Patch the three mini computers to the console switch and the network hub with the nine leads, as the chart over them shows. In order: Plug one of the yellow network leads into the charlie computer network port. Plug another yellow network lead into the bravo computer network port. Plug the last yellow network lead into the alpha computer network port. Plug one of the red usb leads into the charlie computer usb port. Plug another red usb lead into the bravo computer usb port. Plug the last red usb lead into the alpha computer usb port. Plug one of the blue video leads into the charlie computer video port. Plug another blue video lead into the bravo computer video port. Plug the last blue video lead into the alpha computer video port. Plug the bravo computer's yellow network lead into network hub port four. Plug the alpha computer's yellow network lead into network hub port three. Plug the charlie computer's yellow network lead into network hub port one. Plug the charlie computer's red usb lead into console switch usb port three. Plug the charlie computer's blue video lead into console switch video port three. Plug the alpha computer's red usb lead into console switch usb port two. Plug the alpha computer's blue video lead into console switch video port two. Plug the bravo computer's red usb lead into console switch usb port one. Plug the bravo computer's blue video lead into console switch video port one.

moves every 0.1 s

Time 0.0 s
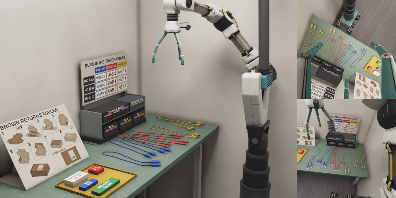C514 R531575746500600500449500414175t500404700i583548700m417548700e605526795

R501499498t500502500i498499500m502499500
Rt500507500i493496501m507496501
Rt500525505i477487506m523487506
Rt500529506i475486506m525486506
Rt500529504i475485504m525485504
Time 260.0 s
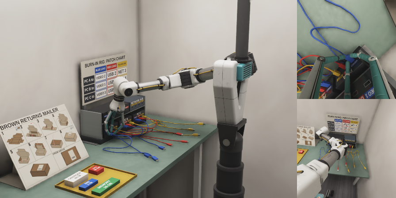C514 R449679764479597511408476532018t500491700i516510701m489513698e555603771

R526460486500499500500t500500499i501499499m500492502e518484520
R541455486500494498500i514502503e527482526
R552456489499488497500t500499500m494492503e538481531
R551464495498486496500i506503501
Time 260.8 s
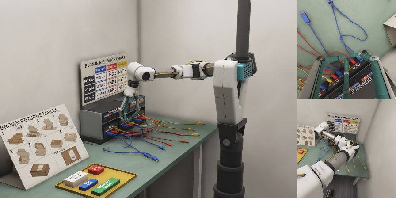C514 R469660760480598507404479519017t500490700i519511700m489506700e570595784

hold
hold
R494502498500502500500
R492503498501503500500
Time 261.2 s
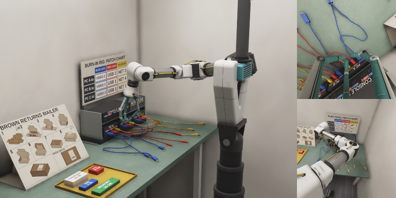C514 R469660760481598507404480519017t500490700i519511700m489506700e570595784

R511493499500496499500
R538480500499486497500
R560469503499479495500
R569467504499476493500
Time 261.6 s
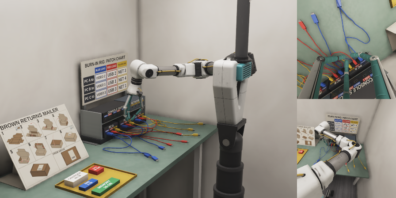C514 R478656760483598504402482508018t500490700i519511700m489506700e577593788

R569468505499475492500
R569470505499475492500
R570470505500475492500e551477516
R570470504501476492500
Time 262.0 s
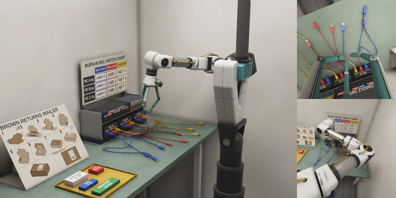C514 R502646762490599500403490480018t500490700i519511700m489506700e594586794

R568470504501476492500
R565472504501478492500
R558475504501483494500
R549479503501489496500
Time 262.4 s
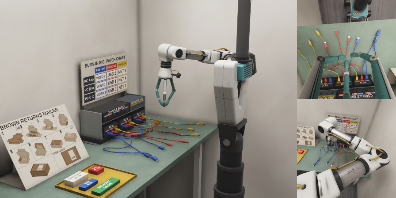C514 R525636764497600500411498455018t500490700i519511700m489506700e610579797

R536485501500494497500
R523490500
R511494499
hold
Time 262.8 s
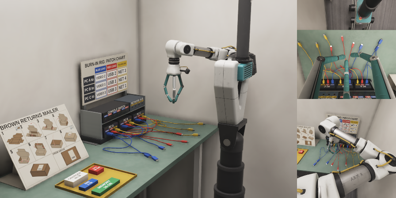C514 R535633765500600500413500450018t500490700i519511700m489506700e619577797

R501498498
hold
hold
R503503503500499500500
R507508508500496501500
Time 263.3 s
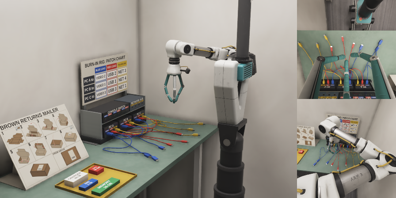C514 R536633765500600500413500450018t500490700i519511700m489506700e619577797

R512516516500486501500
R517521521500475502500
R519525525499464502500
R520525527499456502500
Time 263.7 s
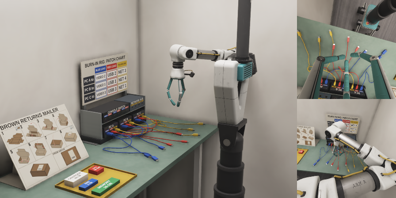C514 R541641773498600498433498426018t500490700i519511700m489506700e629578796

R520524528498452502500
R520524527498450502500
R520523528497450502500
R520523528497450502500
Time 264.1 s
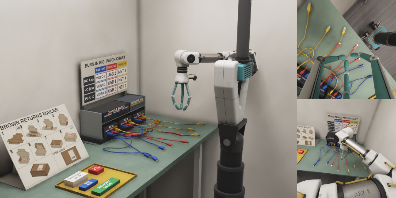C514 R548649783498600494485493401018t500490700i519511700m489506700e639579794

R519522528497450501500
R519522528497450501500
R519522528497450500500
R519522528497450499500e505499499
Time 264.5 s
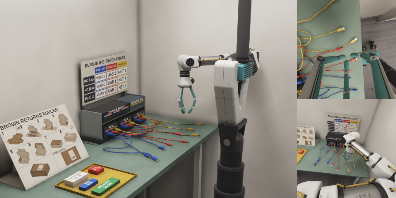C514 R554657792503599489542489410018t500490700i519511700m489506700e644579793

R519522527498450499500
R518523526498450499500
R517525525498451498500
R516527523498453497500
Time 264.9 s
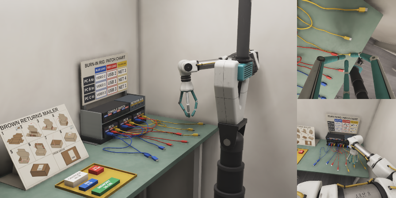C514 R561666802511599490585486449018t500490700i519511700m489506700e643580793

R513528520499459497500
R511529514499468498500
R507525509500480499500
R504519504500490500500
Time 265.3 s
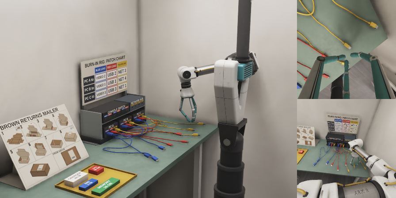C514 R565676808516598493597483482018t500490700i519511700m489506700e641583793

R502510500
hold
hold
hold
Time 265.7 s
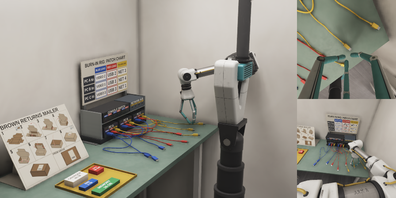C514 R565678808516598493597483483018t500490700i519511700m489506700e641583793

R498501503
R496504507
R494509513
R493514515
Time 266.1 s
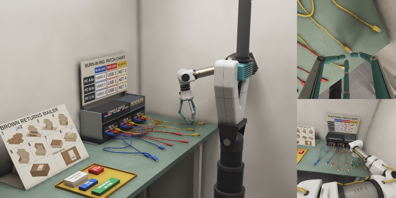C514 R564680811516598493597483483018t500490700i519511700m489506700e639584793

R494519514
R495522510501500500500
R497521506
R499518502
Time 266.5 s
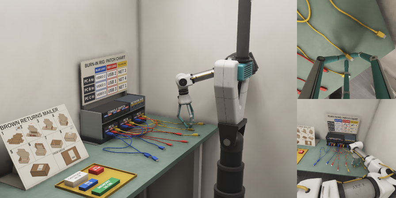C514 R562688815516598494597483483018t500490700i519511700m489506700e635587794

R500513500
R500508499
R500504499
hold
